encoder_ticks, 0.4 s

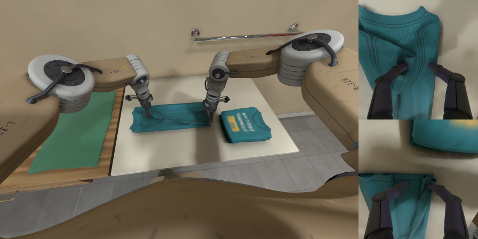R joints 90 14 -117 72 -65 11 -31, 429 -203 826, -8 0 -100, -100 -1 8, 43, tips 0 -30 146, 0 29 147. L joints 89 -11 -131 40 -56 22 -29, 514 107 830, 11 0 -99, 99 0 11, 43, tips 0 30 146, 0 -29 147. Torso joints 521. Base. Head -7 57. Camera 91 -9 1376, 53 -6 -84, -12 -99 0
3075,2212,712,2870,1304,2173,1697,43,0,-30,146,0,29,147,3056,1924,557,2503,1411,2303,1717,43,0,30,146,0,-29,147,521,0,0,2048,1969,2701

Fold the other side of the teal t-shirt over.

3073,2198,706,2837,1305,2187,1681,50,0,-34,146,0,33,147,3048,1913,542,2472,1420,2315,1710,51,0,33,146,0,-35,147,521,0,0,2048,1968,2701
